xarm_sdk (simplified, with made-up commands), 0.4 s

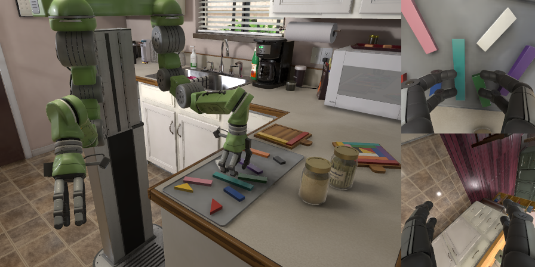R 468 -464 1089, 51 -35 -79, 72 -32 61, 126, tips 18 -74 147, 18 74 147, -18 74 147, -18 -74 147. L 543 64 1003, 0 0 -100, -9 100 0, 37, tips 18 27 131, 18 -27 130, -18 -27 130, -18 27 131. Base. Camera 1008 -638 1517, -61 68 -41, 75 66 0
right.set_servo_cartesian([468.0, -464.0, 1089.3, 142.2, 5.1, 62.3])
right.set_gripper_position(850)
right.move_thumb(18.4, -73.9, 146.7)
right.move_index(18.4, 73.7, 146.7)
right.move_middle(-18.4, 73.7, 146.7)
right.move_ring(-18.4, -73.7, 146.7)
left.set_servo_cartesian([542.6, 64.2, 1003.1, 179.8, -0.2, -174.8])
left.set_gripper_position(251)
left.move_thumb(18.4, 26.5, 130.7)
left.move_index(18.4, -26.7, 130.4)
left.move_middle(-18.4, -27.2, 130.4)
left.move_ring(-18.4, 26.6, 130.9)
base.move(0.0, 0.0, 0.0)

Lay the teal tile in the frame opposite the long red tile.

right.set_servo_cartesian([467.9, -464.0, 1089.3, 142.2, 5.1, 62.3])
right.move_index(18.4, 73.6, 146.7)
right.move_middle(-18.4, 73.6, 146.7)
right.move_ring(-18.4, -73.6, 146.7)
left.set_servo_cartesian([546.3, 44.3, 996.4, 180.0, 0.1, -174.5])
left.move_thumb(18.4, 27.1, 131.5)
left.move_index(18.4, -26.8, 130.3)
left.move_middle(-18.4, -27.2, 130.3)
left.move_ring(-18.4, 26.7, 130.8)
base.move(0.2, -0.2, 0.0)
